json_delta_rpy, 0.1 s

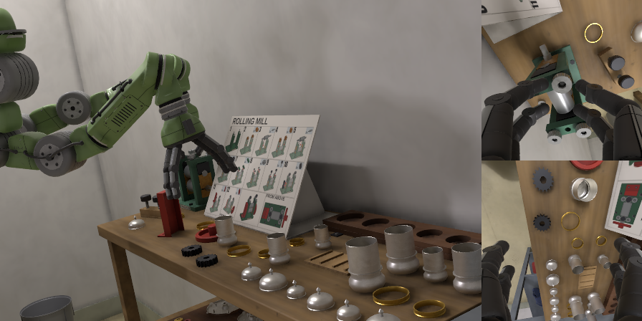R 380 -500 183, 14 -15 -98, 99 1 14, 126, tips 18 -74 147, 18 74 147, -18 74 147, -18 -74 147. L 591 -14 178, 4 9 -99, -92 39 0, 32, tips 18 24 146, 18 -24 147, -18 -24 147, -18 24 146. Base. Camera -193 -1706 430, 48 86 -16, 84 -51 -17

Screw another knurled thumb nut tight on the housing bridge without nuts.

{"left": {"position": {"x": -3.4, "y": 0.2, "z": -0.2}, "rotation": {"roll": -0.1, "pitch": -0.2, "yaw": 12.5}}}
